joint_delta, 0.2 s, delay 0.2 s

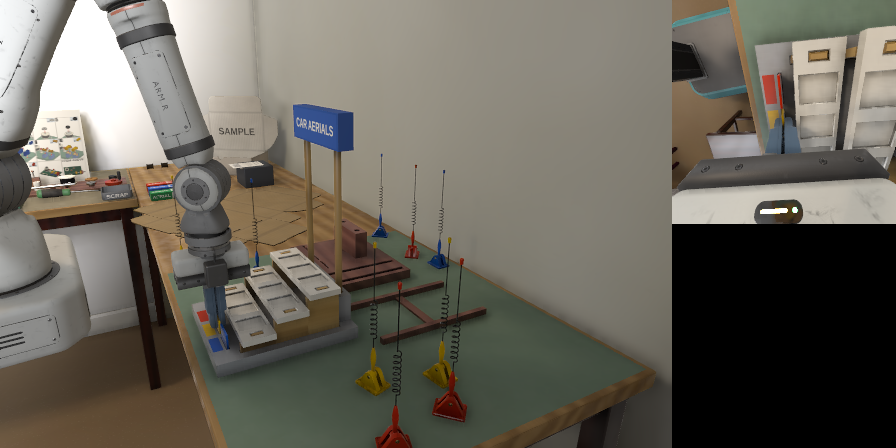R joints 34 26 139 0 15 63, 345 -190 39, 0 0 -100, 99 -11 0, 1. Torso joints 479. Base. Camera 159 -866 431, 50 80 -33, 85 -53 -1

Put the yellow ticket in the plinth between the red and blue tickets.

R500500500500500500515 B500500500
